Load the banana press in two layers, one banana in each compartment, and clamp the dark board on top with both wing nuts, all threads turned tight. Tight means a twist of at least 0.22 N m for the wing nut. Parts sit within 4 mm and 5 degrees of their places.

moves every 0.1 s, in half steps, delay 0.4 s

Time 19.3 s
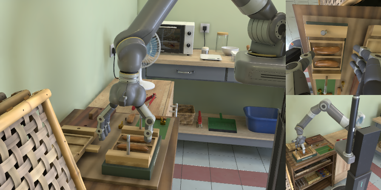C518 R488610496497600500402497519124t500426676i530573678m500573679r470573678e551471529

R387520551i500501500
R399526546
R428530531
R457530519499500502500
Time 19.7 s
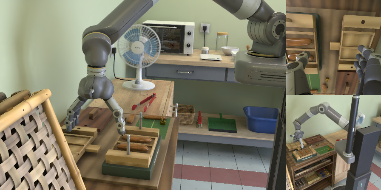C518 R462610507499600501402498518149t500413676i530585678m500585678r470585678e540483536

R481520507
hold
hold
R500498500
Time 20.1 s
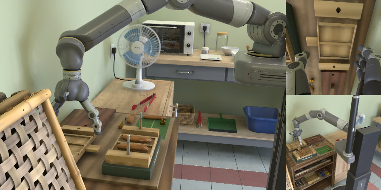C518 R444615515499600500402499518150t500412676i530585678m500586678r470586678e530503541

hold
R500510500
R502522501
R502534501
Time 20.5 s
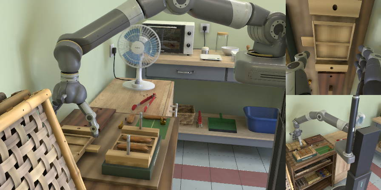C518 R441618516498600500402498518150t500412676i530585678m500586678r470586678e529507541

R500536500t500504500i500496500m500497500r500497500
R500530500t500513500i500488500m500489500r500489500
R500518500i500488500m500489500r500489500
R502510501t500509500i500489500m500490500r500489500
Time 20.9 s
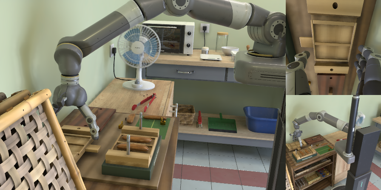C518 R441621516498600500402498519150t500412676i530585678m500586678r470586678e528508541

Rt500494500i500496500m500497500r500496500
Rt500500502i500498501m500499500r500499500
Rt500514504i500493501m500495501r500495501
Rt500528504i500486502m500487502r500488502
